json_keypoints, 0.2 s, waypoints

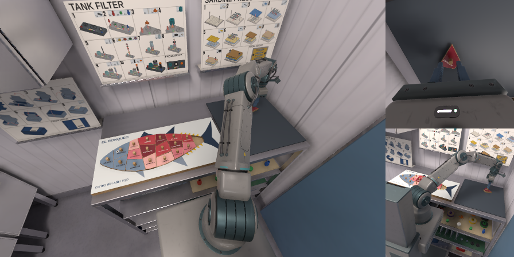R 578 -430 65, -1 0 -100, -99 14 1, 33. Base. Head -17 49. Camera -1 127 641, 63 -19 -75, -29 -96 0
{"arm": {"points": [578.4, -430.3, 184.8, 603.6, -433.9, 64.6, 551.7, -426.3, 65.0]}, "base": [0.0, 0.0, 0.000], "head": [-0.295, 0.850]}

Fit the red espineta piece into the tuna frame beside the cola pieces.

{"arm": {"points": [577.5, -430.0, 173.7, 602.7, -433.6, 53.5, 550.8, -426.1, 53.9]}, "base": [0.0, 0.2, 0.000]}
